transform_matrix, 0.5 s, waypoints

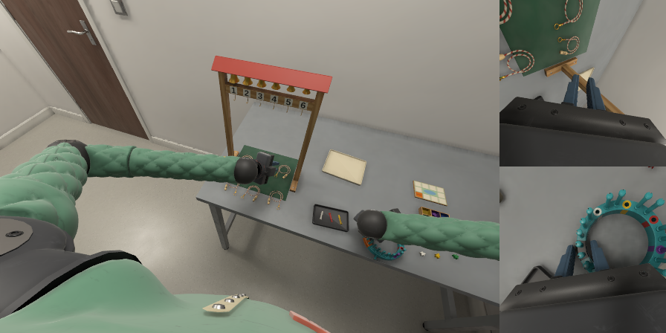R 593 -325 18, 42 -32 -85, -61 -79 0, 30. L 679 85 146, 70 -38 -60, 63 -5 77, 16. Head 17 51. Camera 135 21 825, 59 18 -78, 29 -96 0
right matrix: 0.675 -0.608 0.418 0.593 -0.514 -0.794 -0.324 -0.325 0.529 0.004 -0.849 0.018; gripper: 0.030
left matrix: 0.323 0.633 0.704 0.679 0.924 -0.048 -0.380 0.085 -0.207 0.773 -0.600 0.146; gripper: 0.016
head: 0.298 0.893

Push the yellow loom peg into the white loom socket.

right gripper: 0.000
head: 0.297 0.893
